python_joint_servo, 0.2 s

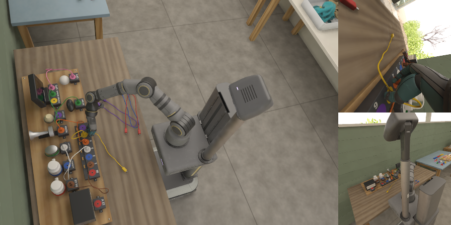R joints 57 62 34 74 19 62 -150, 521 -166 54, 43 10 -90, -9 99 7, 16, tips 13 19 105, 13 60 105, 5 37 63. Torso joints 580. Base. Camera 539 504 1556, -29 -40 -87, -93 31 17
arm.servo_j([0.996, 1.081, 0.587, 1.296, 0.330, 1.086, -2.622])
arm.gripper.move(0.016)
arm.move_thumb(0.013, 0.019, 0.105)
arm.move_index(0.013, 0.060, 0.105)
arm.move_middle(0.005, 0.037, 0.063)
torso.move(0.580)
base.move(0.000, 0.000, 0.000)

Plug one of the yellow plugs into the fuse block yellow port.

arm.servo_j([0.996, 1.082, 0.590, 1.317, 0.332, 1.062, -2.628])
arm.move_thumb(0.013, 0.020, 0.105)
arm.move_index(0.012, 0.059, 0.106)
